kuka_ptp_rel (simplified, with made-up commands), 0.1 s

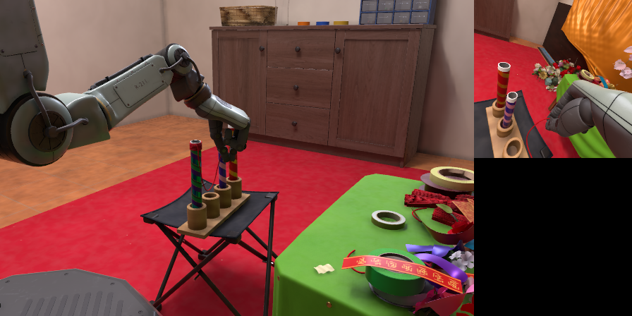R joints -51 -3 109 -26 -77 54, 430 323 478, 3 14 -99, 100 -2 2, 0, tips 20 50 149, 23 63 151, 8 54 76, -13 51 67. Torso joints 328. Camera 285 -566 765, 17 93 -31, 98 -18 0

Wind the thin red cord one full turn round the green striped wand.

PTP_REL {A1 -2.18, A2 1.25, A3 0.96, A4 -0.69, A5 -3.18, A6 -1.62}
